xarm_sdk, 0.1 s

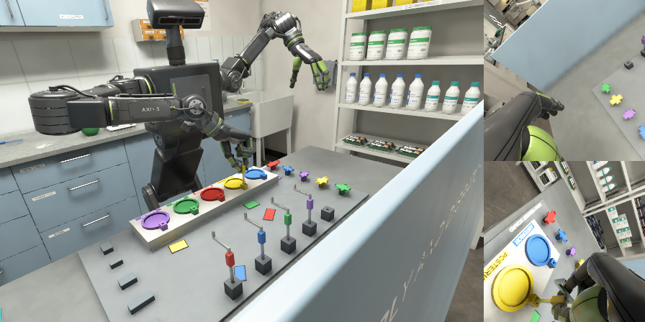R 427 -58 108, 40 -1 -92, 1 100 0, 1, tips 16 34 124, 16 56 126, 7 45 63, -10 43 56, -22 42 51. L 414 258 300, 0 0 -100, -100 0 0, 96, tips 15 12 123, 21 -106 124, 4 -106 125, -13 -107 122, -28 -104 102. Base. Camera 961 -511 423, -70 59 -39, 66 75 -6
right.set_servo_cartesian([426.6, -57.7, 108.4, -180.0, 23.6, 179.2])
right.set_gripper_position(11)
right.move_thumb(15.8, 34.0, 123.9)
right.move_index(16.0, 55.7, 125.5)
right.move_middle(6.6, 44.8, 63.2)
right.move_ring(-9.9, 43.3, 55.7)
right.move_little(-21.8, 41.6, 51.0)
left.set_servo_cartesian([414.3, 258.1, 299.9, 179.9, -0.1, -89.9])
left.set_gripper_position(850)
left.move_thumb(15.0, 12.0, 123.1)
left.move_index(21.1, -105.6, 124.2)
left.move_middle(4.0, -106.2, 125.3)
left.move_ring(-12.6, -106.9, 121.5)
left.move_little(-28.2, -104.4, 102.2)
base.move(0.0, 0.0, 0.0)

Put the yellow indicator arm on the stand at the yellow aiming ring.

right.set_servo_cartesian([426.6, -57.4, 102.3, -180.0, 23.7, 179.3])
right.set_gripper_position(0)
right.move_thumb(17.3, 47.2, 119.7)
right.move_index(18.0, 42.2, 120.4)
right.move_middle(6.6, 44.8, 63.1)
right.move_ring(-10.1, 43.6, 55.5)
right.move_little(-21.1, 40.7, 51.8)
left.set_servo_cartesian([414.3, 258.0, 299.9, 180.0, -0.1, -89.9])
